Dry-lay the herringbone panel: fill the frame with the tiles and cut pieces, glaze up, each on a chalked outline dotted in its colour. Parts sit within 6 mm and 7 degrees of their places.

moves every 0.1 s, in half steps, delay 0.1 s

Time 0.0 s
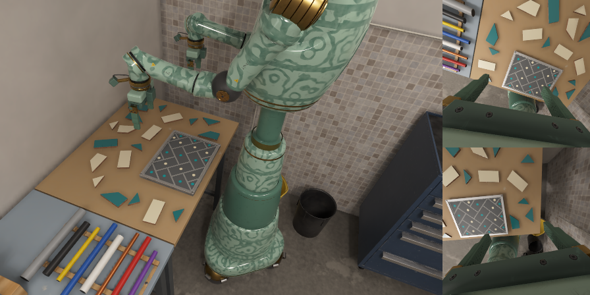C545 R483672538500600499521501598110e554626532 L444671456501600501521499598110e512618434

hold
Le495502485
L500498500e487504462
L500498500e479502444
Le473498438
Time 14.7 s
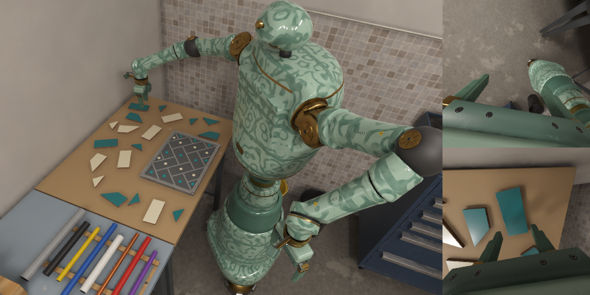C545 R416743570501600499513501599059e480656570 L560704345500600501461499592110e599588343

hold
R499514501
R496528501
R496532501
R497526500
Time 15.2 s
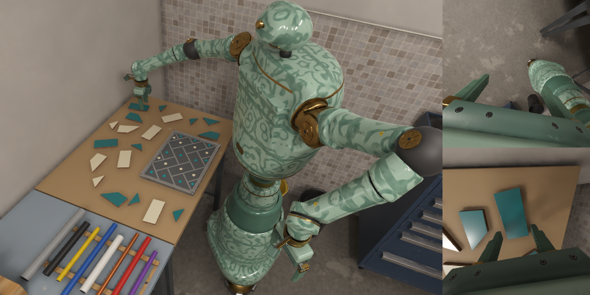C545 R415747570501600499513501599059e479658568 L560705345500600501461499592110e599588343

R500516500
R501508499500500500480
R500504500
hold
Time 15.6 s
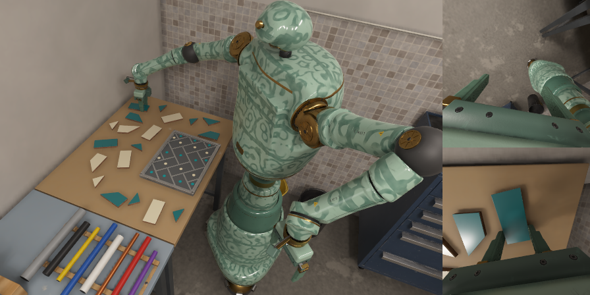C545 R415750570501600499513501599049e478660565 L560704345500600501461499592110e599588343

hold
R500498500
R500486500
R503470497500498500500
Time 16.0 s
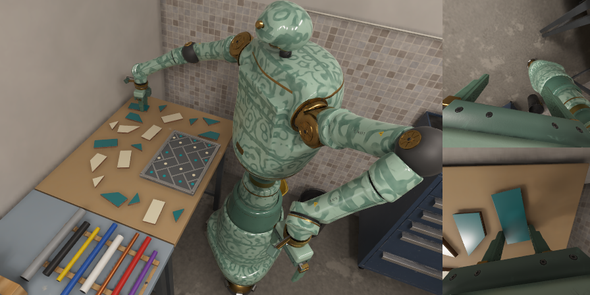C545 R415750570501600499513501599050e478660565 L560705345500600501461499592110e599588343

R515456484500486500500
R532454464500472500500
R553464442500458500500
R567478425500446500500
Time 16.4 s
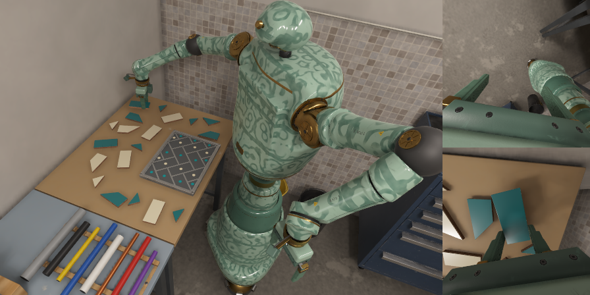C545 R419742565500600500500500600050e482654573 L560704345500600500461499592110e599588343

R579490412499436499500
R583498405500430497500
R586502402501428499500
R587502401500428500500
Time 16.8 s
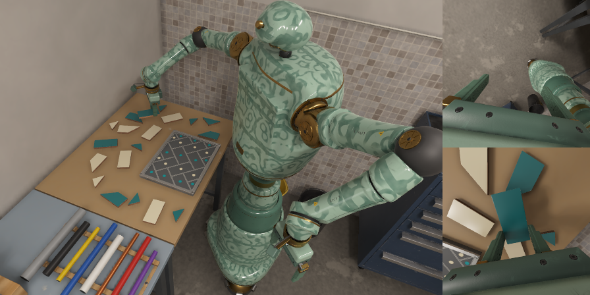C545 R435740547500600500455500589050e488648580 L560705345500600500461499592110e599588343

R587500404499428499500e499500499
R589502402500428497500
R586502402500428497500
R586502402499430499500
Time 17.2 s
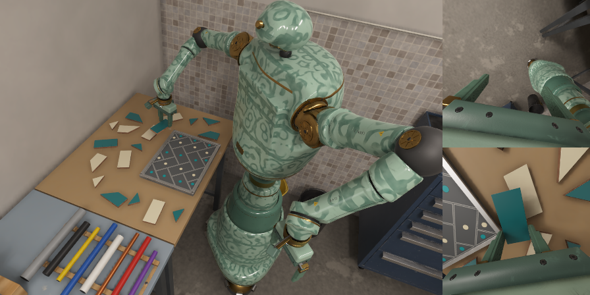C545 R453740527500600500417500556050e488649580 L560704345500600500461499592110e599588343

R586500402499428499500
R586500402500428500500
R585500404500430500500
R582500404499432499500
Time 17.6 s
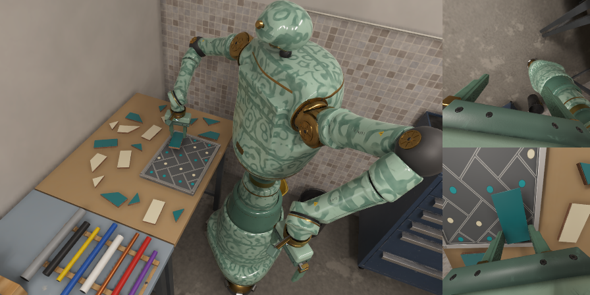C545 R470740506500600500400500507050e485657574 L560704345500600500461499592110e599588343

R576500412500438497500
R567502425500446497500
R550512445499460499500
R532520464500472500500
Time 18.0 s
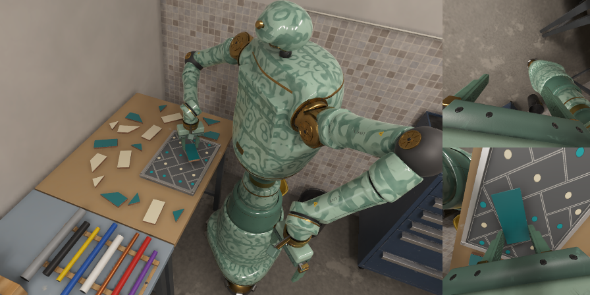C545 R485740489501600500407501464050e481669562 L560705345500600501461499592110e599588343

R517516483500486500500
hold
hold
hold
R500498500
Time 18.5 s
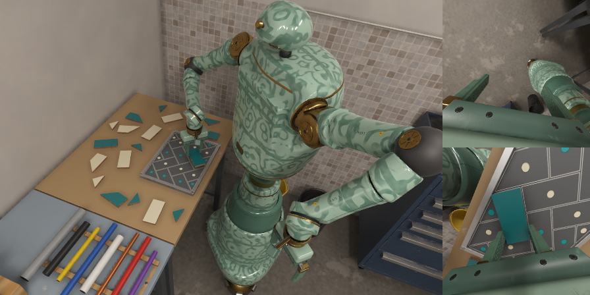C545 R488743486501600500410501456050e481674557 L560704345500600500461499592110e599588343

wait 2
R501500499
R500504497
R501512499
R501518499
R501516501
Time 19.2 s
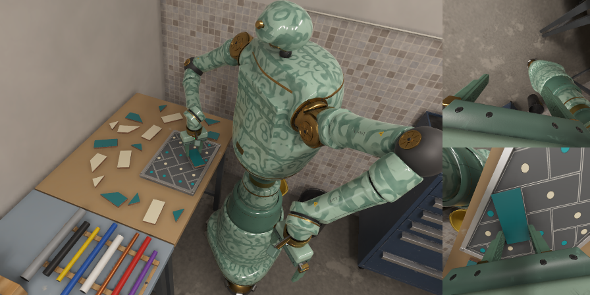C545 R488744485501600500410501456050e481674557 L560705345500600501461499592110e599588343

R500508500497500500510
R499502501500500500506
R499502501500500500500
hold
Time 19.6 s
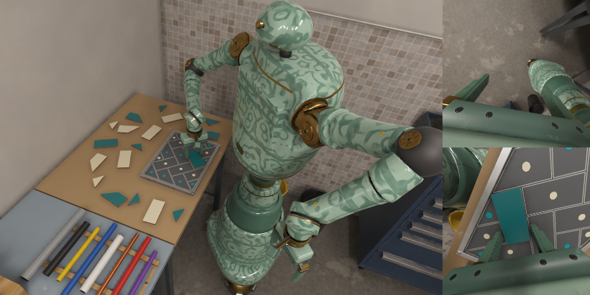C545 R488746485501600499410500457055e482675557 L561705345500600501461499592110e599588343

R501496501
R501484501
R500470503500502500487
R498464520500510500500
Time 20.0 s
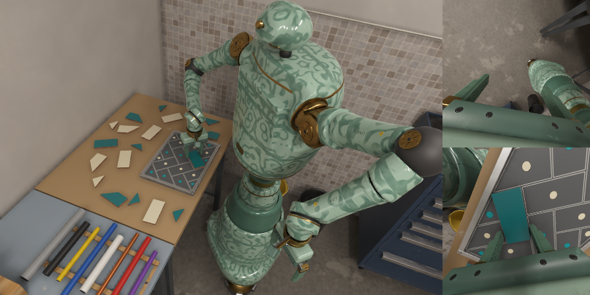C545 R488745485501600499410500457056e482675557 L560705345500600501461499592110e599588343

R497466544500520500500
R493478574500530500500
R490492594500538500500
R488498608500544500500
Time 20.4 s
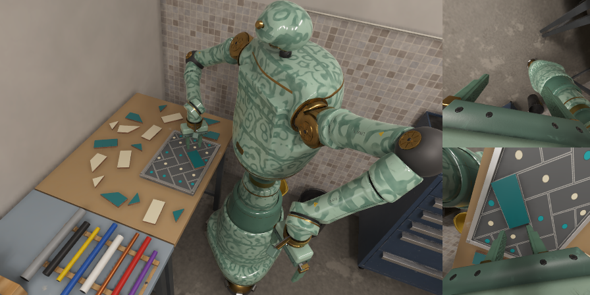C545 R487738494501600499405500469043e483668565 L560705345500600501461499592110e599588343

R488500616500548500500
R487498618500548500500
R487498618500550500500
R485498622500550500500
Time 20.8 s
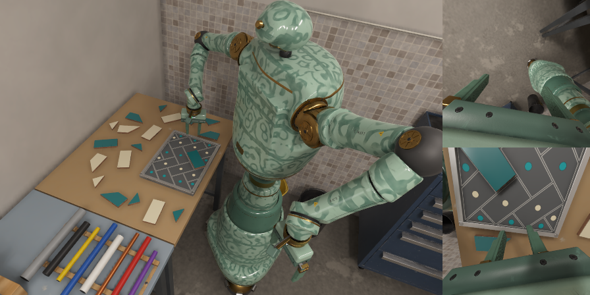C545 R485738517501600499400501501043e492650582 L560705345500600501461499592110e599588343

R485500619500548500500
R488502608500544500500
R490508591500538500500
R493516568500528500500
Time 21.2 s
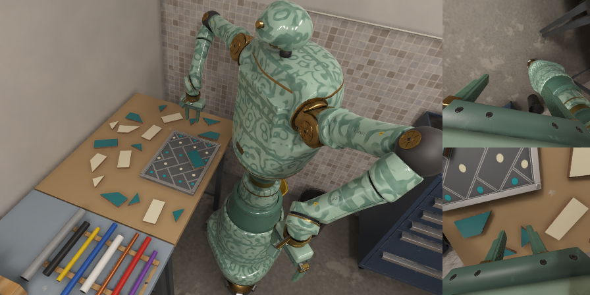C545 R482739541500600499407501536043e499631589 L560705345500600501461499592110e599588343

R495522545501518499500
R498516523501510499500
R499506507500504500500
hold
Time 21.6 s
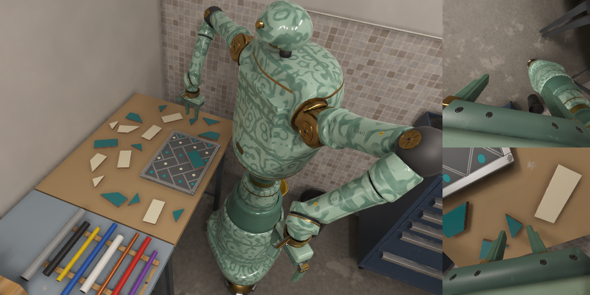C545 R481742551501600499413501549043e500628590 L560705345500600501461499592110e599588343

hold
hold
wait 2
R503514497
R501530496
